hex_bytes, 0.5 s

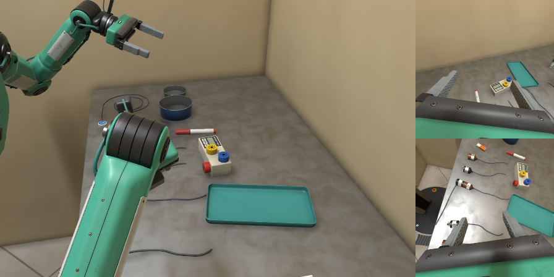R -116 455 577, -9 78 62, 85 -27 45, 72. L -161 367 1083, 92 33 -19, -25 14 -96, 110. Camera 681, 0 54 84, 100 0 0

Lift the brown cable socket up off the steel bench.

A2A69CAD297B5C3473721800800800800800800000
